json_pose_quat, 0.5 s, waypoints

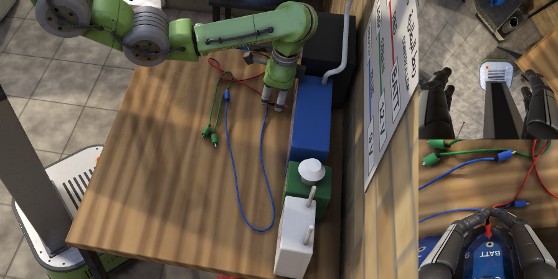R 484 -435 57, -6 7 -100, 75 67 0, 0, tips 18 -2 147, 18 7 148, -18 11 146, -18 -12 146. L 370 117 138, 0 0 -100, 0 -100 0, 126, tips 18 74 147, 18 -74 147, -18 -74 147, -18 74 147. Base. Camera -70 -1006 934, 33 51 -80, 83 -56 -1
{"right": {"position": [0.484, -0.435, 0.057], "rotation": [0.042, -0.408, -0.912, -0.019], "gripper": 0.000, "thumb": [0.018, -0.002, 0.147], "index": [0.018, 0.007, 0.148], "middle": [-0.018, 0.011, 0.146], "ring": [-0.018, -0.012, 0.146]}, "left": {"position": [0.370, 0.117, 0.138], "rotation": [0.000, -1.000, 0.000, 0.001], "gripper": 0.126, "thumb": [0.018, 0.074, 0.147], "index": [0.018, -0.074, 0.147], "middle": [-0.018, -0.074, 0.147], "ring": [-0.018, 0.074, 0.147]}, "base": [0.000, 0.000, 0.000]}

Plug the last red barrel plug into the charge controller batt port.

{"right": {"position": [0.485, -0.436, 0.057], "rotation": [0.040, -0.410, -0.911, -0.017], "thumb": [0.018, 0.026, 0.128], "index": [0.018, -0.033, 0.118], "middle": [-0.018, -0.026, 0.123], "ring": [-0.018, 0.025, 0.123]}, "left": {"position": [0.371, 0.117, 0.137], "rotation": [0.000, -1.000, 0.000, 0.000]}}
